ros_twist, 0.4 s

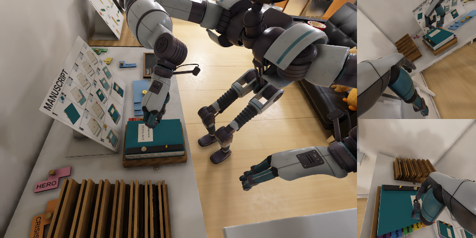R 667 128 128, 6 3 -100, 83 55 7, 2, tips 24 40 134, 27 71 136, 9 55 82. L 475 479 157, 0 0 -100, -92 39 0, 119, tips 22 14 152, 30 -130 154, 6 -130 154. Base. Camera 820 481 614, -37 -52 -77, -86 50 8

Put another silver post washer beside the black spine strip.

right_twist: {linear: {x: 0.012, y: 0.149, z: -0.028}, angular: {x: -0.01, y: 0.00, z: 0.65}}
right_gripper: {position: 0.000}
right_thumb: {thumb_x: 0.000, thumb_y: 0.000, thumb_z: 0.000}
right_index: {index_x: 0.000, index_y: 0.000, index_z: 0.000}
right_middle: {middle_x: 0.000, middle_y: 0.000, middle_z: 0.000}
left_twist: {linear: {x: 0.000, y: 0.000, z: 0.000}, angular: {x: 0.00, y: 0.00, z: 0.00}}
left_gripper: {position: 0.119}
left_thumb: {thumb_x: 0.000, thumb_y: 0.000, thumb_z: 0.000}
left_index: {index_x: 0.000, index_y: 0.000, index_z: 0.000}
left_middle: {middle_x: 0.000, middle_y: 0.000, middle_z: 0.000}
cmd_vel: {linear: {x: 0.000, y: 0.000}, angular: {z: 0.000}}
